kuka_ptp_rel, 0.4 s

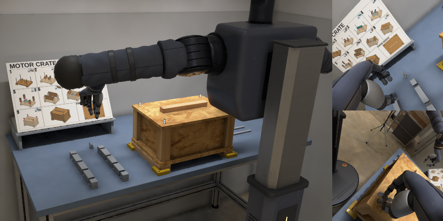R joints 48 64 -59 129 97 -67 -45, 334 -155 239, 0 0 -100, -19 98 0, 4, tips 15 33 124, 15 62 125, 7 44 65, -10 42 58, -21 41 53. L joints 63 75 -81 111 49 -49 50, 520 360 202, 0 0 -100, -100 1 0, 27, tips 15 -26 125, 23 -68 125, 6 -68 126, -10 -40 66, -22 -39 60. Torso joints 776. Base. Camera -809 801 737, 81 -47 -35, -48 -87 4

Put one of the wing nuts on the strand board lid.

R: PTP_REL {A1 -1.25, A2 0.87, A3 0.34, A4 -0.40, A5 0.70, A6 1.88, A7 -2.46}
R: GRIP(0.0)
L: PTP_REL {A1 -0.02, A2 0.01, A3 -0.01, A4 -0.08, A5 0.06, A6 0.09, A7 -0.07}
L: GRIP(27.4)
